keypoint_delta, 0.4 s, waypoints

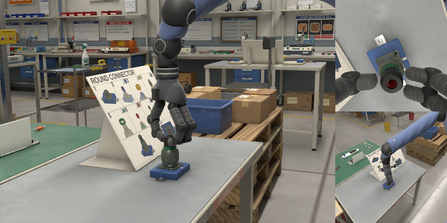R 0 307 1166, 1 100 -1, 62 -1 -79, 39, tips 0 -31 158, 15 30 160, -15 30 160. Camera 1246, 0 19 98, 100 2 0

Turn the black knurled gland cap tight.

R501500499472499462525500540t500500500i500500500m500500500
